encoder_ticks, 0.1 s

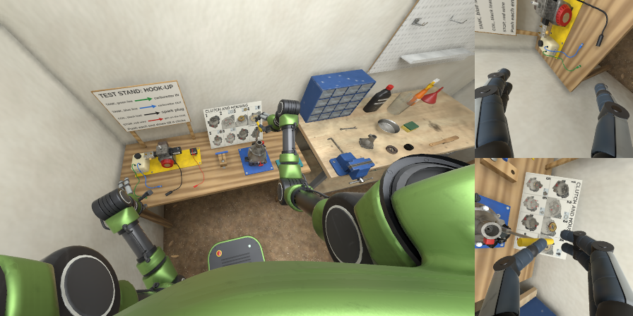R joints 13 23 94 9 -106 -38, 695 -268 1187, 71 39 -59, 52 29 81, 21, tips 0 -19 145, 12 19 147, -12 19 147. L joints 26 -15 134 0 -109 0, 425 385 1148, 69 33 -65, -58 -28 -76, 126, tips 0 75 145, 12 -74 147, -12 -74 147. Torso joints 842. Base. Head -12 58. Camera 100 -14 1834, 52 -11 -85, -21 -98 0
2196,2312,3116,2155,838,1610,21,0,-19,145,12,19,147,-12,19,147,2340,1874,3578,2049,804,2047,126,0,75,145,12,-74,147,-12,-74,147,842,0,0,2048,1912,2709

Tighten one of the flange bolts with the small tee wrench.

2256,2443,2901,2210,830,1166,21,0,-19,145,12,19,147,-12,19,147,2340,1874,3578,2049,804,2048,126,0,75,145,12,-74,147,-12,-74,147,842,0,0,2048,1912,2709
